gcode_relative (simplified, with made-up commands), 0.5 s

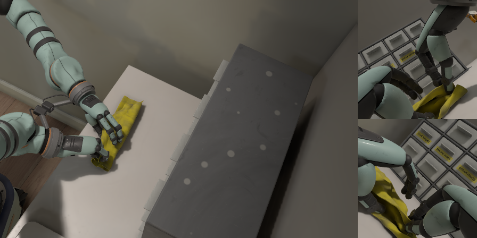R 569 81 27, 44 10 -90, 90 1 44, 0, tips 13 33 105, 18 40 105, 5 40 106. L 580 124 27, 53 -57 -63, -56 31 -76, 34, tips 13 -17 104, 17 -64 105, 3 -64 105. Camera 668 -277 874, 7 50 -86, 98 11 14

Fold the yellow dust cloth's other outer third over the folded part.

T1 G91 G1 X14.7 Y-1.2 Z-3.4
T2 G91 G1 X-0.5 Y-0.4 Z-0.7 A-0.1 B0.0 C-0.1 S45.6
T2 M100 (thumb) 0.8 2.0 -0.7
